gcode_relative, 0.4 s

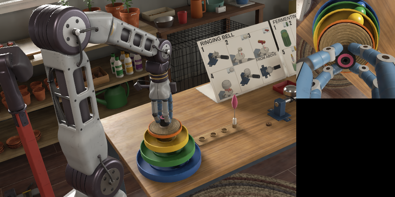R 639 15 191, -1 -1 -100, 88 47 -1, 7, tips 19 -11 146, 18 12 146, -18 12 146, -18 -12 146. Base. Camera -135 -679 835, 63 62 -48, 65 -75 -12

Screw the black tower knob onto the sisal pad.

G91 G1 X0.0 Y0.4 Z-0.2 A0.1 B-0.3 C-51.3 S0.0
